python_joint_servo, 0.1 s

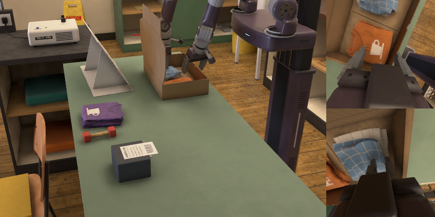R joints 8 58 16 89 0 16 -9, 464 -243 38, -1 0 -100, 2 -100 0, 28. L joints -16 16 64 83 84 22 -142, 388 6 111, 11 -42 -90, -97 -23 -1, 84. Torso joints 817. Base. Camera 926 1670 815, -20 -86 -47, -97 23 -1
right.servo_j([0.133, 1.017, 0.282, 1.559, -0.001, 0.286, -0.157])
right.gripper.move(0.028)
left.servo_j([-0.287, 0.282, 1.125, 1.454, 1.474, 0.380, -2.479])
left.gripper.move(0.084)
torso.move(0.817)
base.move(0.000, 0.000, 0.000)

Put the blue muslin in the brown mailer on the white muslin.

right.servo_j([0.136, 0.996, 0.283, 1.574, -0.004, 0.292, -0.157])
